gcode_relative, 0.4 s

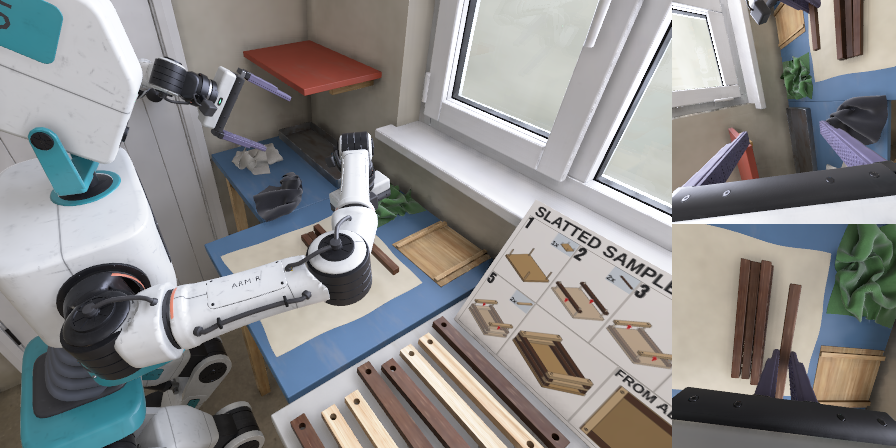R 563 -93 836, 13 0 -99, 99 1 13, 17. L 478 201 1047, 82 0 -57, -57 0 -82, 128. Base. Camera 147 -648 1452, 40 66 -63, 85 -52 -1

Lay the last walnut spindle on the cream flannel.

T1 G91 G1 X-59.2 Y26.8 Z0.3 A0.2 B5.0 C-0.1 S0.4
